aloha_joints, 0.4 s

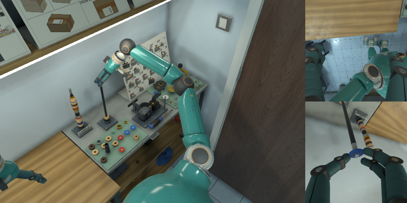R joints 132 65 -70 64 114 -78 -92, 680 -160 314, 37 50 -78, -62 76 19, 22, tips 0 -20 145, 12 22 146, -12 17 146. L joints 54 141 14 97 -32 115 -58, 292 328 396, 0 0 -100, 0 -100 0, 126, tips 0 75 145, 12 -74 147, -12 -74 147. Torso joints 354. Base. Camera -176 228 1058, 55 -46 -70, -64 -77 1
[0.946, 2.469, 0.240, 1.699, -0.552, 2.008, -1.012, 1.00, 0.000, 0.075, 0.145, 0.012, -0.074, 0.147, -0.012, -0.074, 0.147, 2.299, 1.140, -1.218, 1.125, 1.988, -1.359, -1.612, 0.18, 0.000, -0.020, 0.145, 0.012, 0.022, 0.146, -0.012, 0.017, 0.146, 0.354, 0.000, 0.000, 0.000]

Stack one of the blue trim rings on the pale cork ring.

[0.946, 2.468, 0.240, 1.701, -0.553, 2.007, -1.012, 1.00, 0.000, 0.075, 0.145, 0.012, -0.074, 0.147, -0.012, -0.074, 0.147, 2.204, 1.195, -1.240, 1.262, 1.981, -1.240, -1.592, 0.06, 0.000, -0.016, 0.144, 0.012, 0.015, 0.145, -0.012, 0.017, 0.146, 0.354, 0.000, 0.000, 0.000]
